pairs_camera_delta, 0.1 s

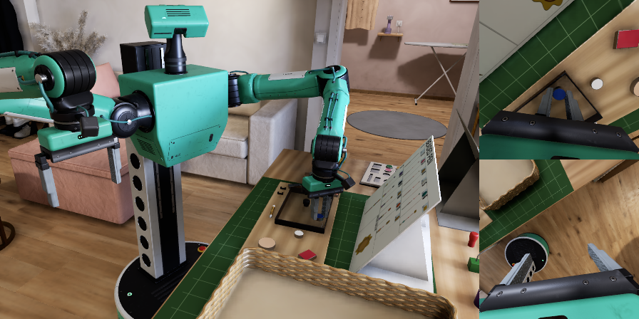R -283 51 675, -1 92 40, -67 29 -68, 110. L 234 160 1072, -1 91 40, -94 13 -32, 24. Base. Camera 624, 1 -92 -40

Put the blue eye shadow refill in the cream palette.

R: position x=+0 y=+0 z=+0 rotation rx=-0.1 ry=+0.0 rz=+0.0 | L: position x=+35 y=-15 z=+35 rotation rx=+0.1 ry=+0.5 rz=+0.2 grip=-5 | base forward=+0 left=+0 turn_left=+0.0
